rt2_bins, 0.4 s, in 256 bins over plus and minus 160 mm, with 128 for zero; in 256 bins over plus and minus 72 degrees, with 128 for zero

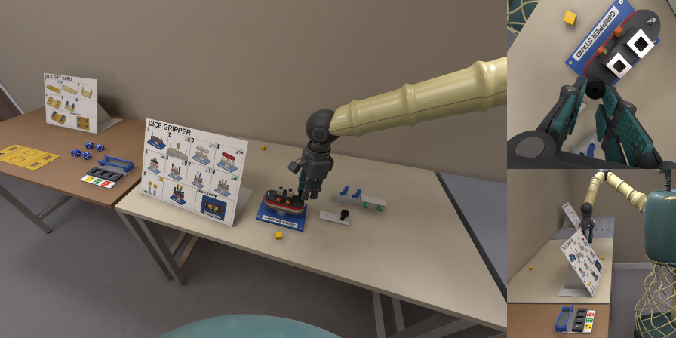R 593 -128 134, 1 -1 -100, 98 22 1, 24. Base. Camera 135 7 606, 76 7 -65, 9 -100 0

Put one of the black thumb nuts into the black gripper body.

0 118 131 128 128 128 45 211 128 128 128
